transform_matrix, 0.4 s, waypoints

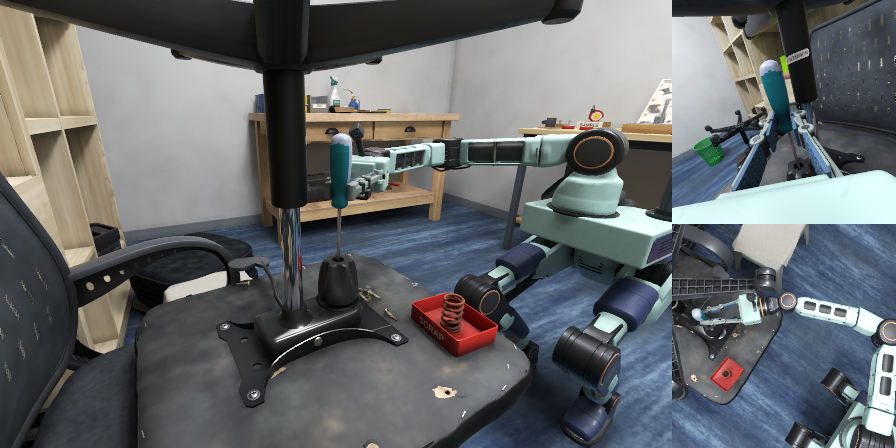R 700 -41 772, 71 70 0, 70 -71 2, 21. Base. Camera 943 390 886, -45 -83 -33, -88 47 0
matrix: -0.012 0.702 0.712 0.700 0.013 -0.712 0.702 -0.041 1.000 0.018 -0.001 0.772; gripper: 0.021
base: 0.000 0.000 0.000

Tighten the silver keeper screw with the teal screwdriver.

matrix: -0.008 0.379 0.925 0.697 0.017 -0.925 0.379 -0.036 1.000 0.018 0.001 0.770; gripper: 0.000
